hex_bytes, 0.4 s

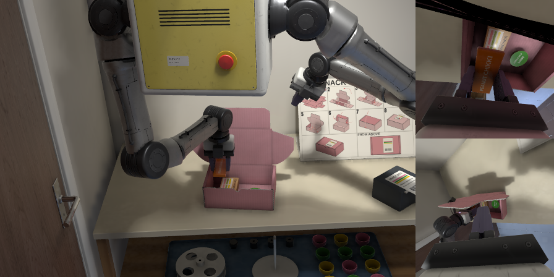R 229 699 1483, -42 82 38, 85 50 -14, 0. L -24 898 1438, -1 100 0, 99 1 -12, 39. Base. Camera 1028, -4 48 87, 100 7 0

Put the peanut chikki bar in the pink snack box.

800800800800800800FEE8028CF84E7F07FB8579C8800800800
